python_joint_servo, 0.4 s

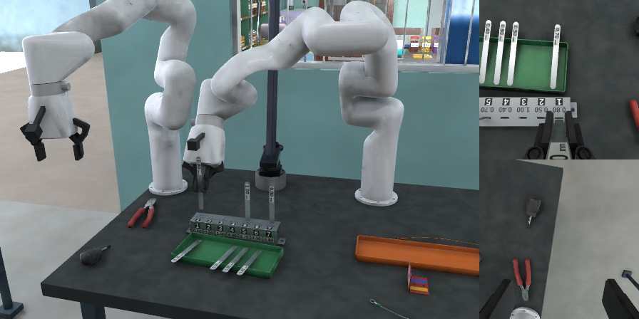R joints -51 -16 27 129 12 65 -32, 440 -467 247, 4 5 -100, 4 -100 -4, 89. L joints 21 22 53 119 -65 52 108, 322 -149 137, 53 -6 -85, -12 -99 0, 12. Camera 1463 156 636, -92 -16 -35, -17 99 -2
right.servo_j([-0.883, -0.281, 0.463, 2.250, 0.204, 1.132, -0.563])
right.gripper.move(0.089)
left.servo_j([0.371, 0.389, 0.920, 2.077, -1.135, 0.911, 1.881])
left.gripper.move(0.012)

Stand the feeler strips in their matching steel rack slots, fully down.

left.servo_j([0.386, 0.409, 0.903, 2.080, -1.162, 0.905, 1.905])
left.gripper.move(0.007)
